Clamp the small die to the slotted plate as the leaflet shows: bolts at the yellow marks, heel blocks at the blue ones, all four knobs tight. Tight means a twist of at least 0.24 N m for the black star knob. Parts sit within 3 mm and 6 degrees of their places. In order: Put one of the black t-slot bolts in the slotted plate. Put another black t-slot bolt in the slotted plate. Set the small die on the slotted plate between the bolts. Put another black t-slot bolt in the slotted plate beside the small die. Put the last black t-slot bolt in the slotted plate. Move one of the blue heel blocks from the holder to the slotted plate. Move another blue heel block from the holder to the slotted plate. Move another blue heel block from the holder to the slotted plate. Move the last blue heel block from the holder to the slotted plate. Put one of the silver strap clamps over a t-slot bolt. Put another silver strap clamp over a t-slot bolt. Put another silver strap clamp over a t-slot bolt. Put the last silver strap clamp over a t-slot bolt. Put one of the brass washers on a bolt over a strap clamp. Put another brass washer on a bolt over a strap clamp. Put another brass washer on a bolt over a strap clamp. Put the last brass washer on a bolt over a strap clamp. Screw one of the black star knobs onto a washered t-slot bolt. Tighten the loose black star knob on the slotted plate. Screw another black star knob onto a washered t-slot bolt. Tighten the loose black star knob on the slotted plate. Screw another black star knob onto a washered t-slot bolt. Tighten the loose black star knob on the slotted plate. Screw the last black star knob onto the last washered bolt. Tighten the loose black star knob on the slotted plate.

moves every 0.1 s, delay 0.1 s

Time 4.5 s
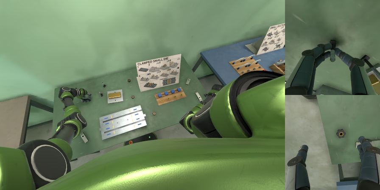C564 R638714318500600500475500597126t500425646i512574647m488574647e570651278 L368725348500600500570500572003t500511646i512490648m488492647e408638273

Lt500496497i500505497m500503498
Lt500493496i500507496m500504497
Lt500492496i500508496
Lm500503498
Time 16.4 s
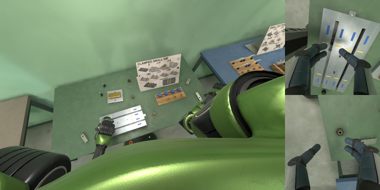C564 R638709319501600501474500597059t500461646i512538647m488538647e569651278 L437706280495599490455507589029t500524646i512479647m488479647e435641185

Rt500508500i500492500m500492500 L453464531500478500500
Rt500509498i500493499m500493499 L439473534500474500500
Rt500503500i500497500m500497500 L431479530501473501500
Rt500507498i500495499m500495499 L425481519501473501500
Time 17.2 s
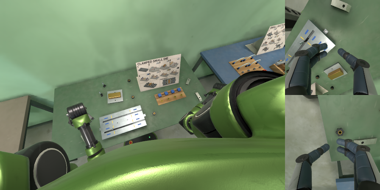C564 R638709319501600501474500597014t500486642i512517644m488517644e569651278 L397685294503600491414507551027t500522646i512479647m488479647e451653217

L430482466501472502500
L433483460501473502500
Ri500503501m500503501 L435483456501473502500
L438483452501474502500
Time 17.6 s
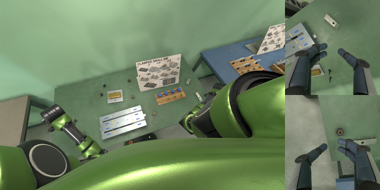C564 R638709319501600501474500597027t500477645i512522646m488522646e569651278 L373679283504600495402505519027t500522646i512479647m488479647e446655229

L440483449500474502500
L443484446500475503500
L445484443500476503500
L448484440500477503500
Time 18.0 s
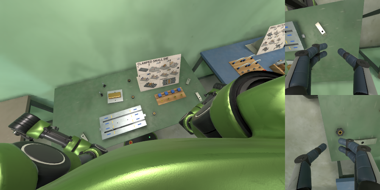C564 R638709319501600501474500597030t500476646i512523646m488523646e569651278 L351672266504600497401504488027t500522646i512479647m488479647e436654236

L451484438500478502500
L455485436500479502500
L457485434500480502500
L461486432500481502500
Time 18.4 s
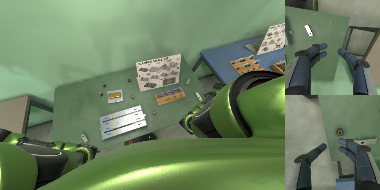C564 R638709319501600501474500597030t500476646i512523646m488523646e569651278 L334667245502600499408502462027t500522646i512479647m488479647e423653237

L464487431499481501500
L468492431499483501500
L472498435499484501500
L480509451499489501500
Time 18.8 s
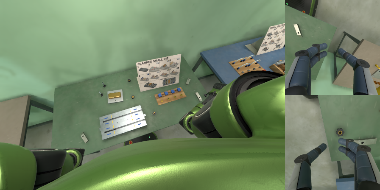C564 R638709319501600501474500597030t500476646i512523646m488523646e569651278 L321662221501600500419501442027t500522646i512479647m488479647e409649232

L488516470499493501500
L495515487
hold
hold
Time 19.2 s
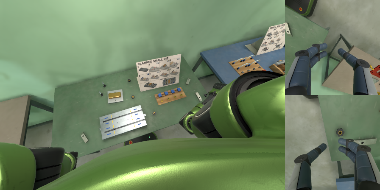C564 R638708319501600501474500597030t500476646i512523646m488523646e569651278 L315666208501600500425500434027t500522646i512479647m488479647e406647229

hold
hold
hold
hold
hold
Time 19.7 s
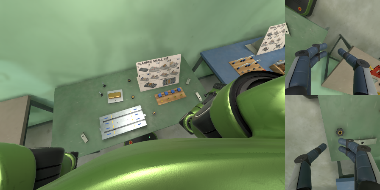C564 R638708319501600501474500597030t500476646i512523646m488523646e569651278 L315667208500600499425500433027t500522646i512479647m488479647e406647229

R501500498
hold
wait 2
B500499500
B504493500
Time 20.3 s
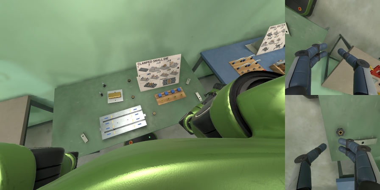C564 R638709319501600501474500597030t500476646i512523646m488523646e569651278 L315667208500600499425500434027t500522646i512479647m488479647e406647229

B511483500
B520471501
L505496504 B526460501
B530452500
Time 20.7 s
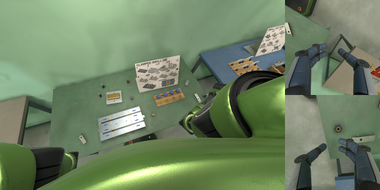C564 R639708320501600501474499597030t500476646i512523646m488523646e571651281 L316668209501600500425501434027t500522646i512479647m488479647e408647232

B532449500
B533450501
R498498498 B530454501
B525461501
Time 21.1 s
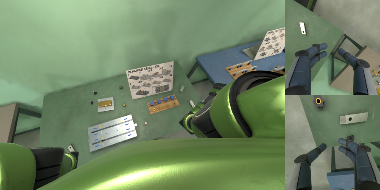C564 R638709318500600500474500597030t500476646i512523646m488523646e568651277 L315666208500600499425499434027t500522646i512479647m488479647e405647228

B519471500
B512482500
L497502496501500500500
hold
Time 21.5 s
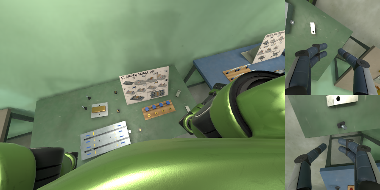C564 R637709318500600500474500597030t500476646i512523646m488523646e567651276 L314666207500600499425499433027t500522646i512479647m488479647e404647227

hold
hold
hold
hold
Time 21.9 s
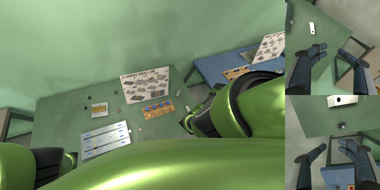C564 R639708319501600501474499597030t500476646i512523646m488523646e570651279 L315667208500600500425500433027t500522646i512479647m488479647e407647230

hold
hold
hold
hold
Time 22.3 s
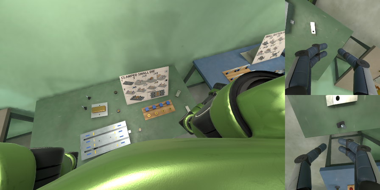C564 R638709318501600500474500597030t500476646i512523646m488523646e569651277 L315667208500600499425500434027t500522646i512479647m488479647e405647228

R497489500501497499500
R492481504501493499500
R480481512500486500500
R471491518499480501500
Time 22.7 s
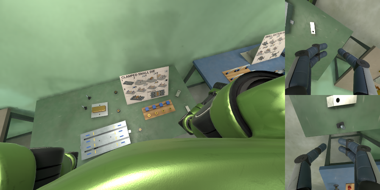C564 R637705319502600501471499596030t500476646i512523646m488523646e568651277 L315667208500600500425500434027t500522646i512479647m488479647e406647229

R472506517499482502500
R481516511499487501500
R491516504
hold
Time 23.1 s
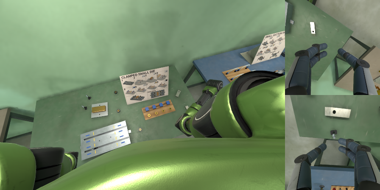C564 R628705325500600500452500588030t500476646i512523646m488523646e563653276 L315667208500600499425500434027t500522646i512479647m488479647e406647229

R501503500
hold
hold
hold
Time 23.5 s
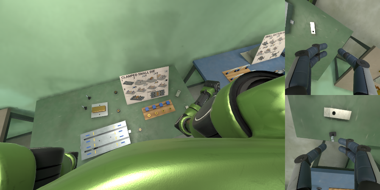C564 R627708325500600500450500587030t500476646i512523646m488523646e562653275 L315667208500600500425500434027t500522646i512479647m488479647e406647229

hold
R502509500
R503519501t500504500i500496500m500496500
R503525501t500503499i500498499m500498499
R502525501t500503500i500497500m500497500
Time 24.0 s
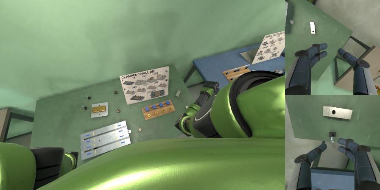C564 R628712326500600500450500587027t500477646i512522646m488522646e563653276 L315667208500600500425500434027t500522646i512479647m488479647e406647229

R501525500t500502500
R500524499t500505498i500496499m500496499
R500523499t500501500i500499500m500499500
R500520499t500504499i500497499m500497499
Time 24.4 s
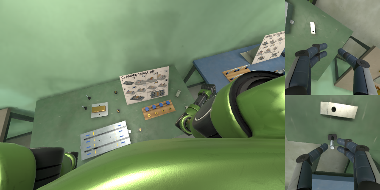C564 R628721326500600500450500587020t500481645i512519646m488519646e564652277 L315667208500600500425500434027t500522646i512479647m488479647e406647229

R500514499t500499501i500500501m500500501
Rt500498501i500501501m500501501
hold
Rt500503500i500497500m500497500
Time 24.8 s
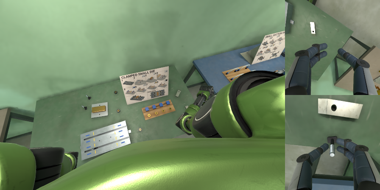C564 R628725326500600500450500587021t500480645i512519647m488519647e564652277 L315667208500600500425500434027t500522646i512479647m488479647e406647229

Rt500505500i500495500m500495500
hold
Rt500504500i500495500m500495500
Rt500505500i500495500m500495500
Ri500495500m500495500
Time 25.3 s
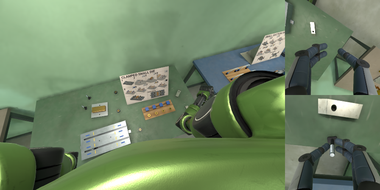C564 R628725326500600500450500587012t500485645i512514647m488514647e564652277 L315667208500600500425500434027t500522646i512479647m488479647e406647229

Rt500505500i500495500m500495500
Rt500505500i500495500m500495500
Rt500499500i500499500m500495500
Rt500502499i500497499m500499499
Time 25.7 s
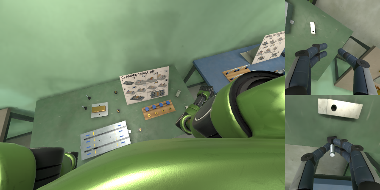C564 R628725326500600500450500587003t500489646i512510647m488509647e564652277 L315667208500600500425500434027t500522646i512479647m488479647e406647229

Rt500505497i500495497m500498498
Rt500509496i500492496m500496497
Rt500509496
Rt500507497
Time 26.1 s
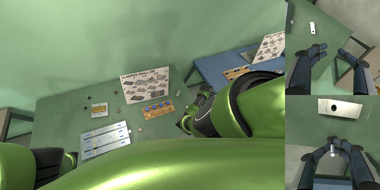C564 R628725326500600500450500587000t500490645i512510647m488505645e564652277 L315667208500600500425500434027t500522646i512479647m488479647e406647229

Ri500491497
hold
hold
R501489499
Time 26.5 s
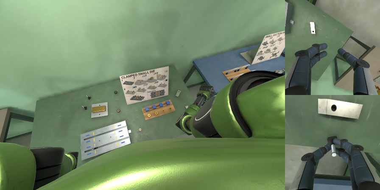C564 R628725326500600500450500587000t500492644i512510647m488503644e564652277 L315667208500600500425500434027t500522646i512479647m488479647e406647229

R499478500500501501500
R490466503500504501500
R477462507501506500500
R457469513504505498500
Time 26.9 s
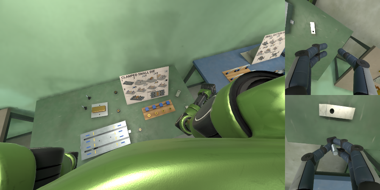C564 R626717327500600500453500588000t500492644i512510647m488503644e563652277 L315667208500600500425500434027t500522646i512479647m488479647e406647229

R442480517508502496500
R431491518512501495500
R428497516515503495500
R426500513518507498500
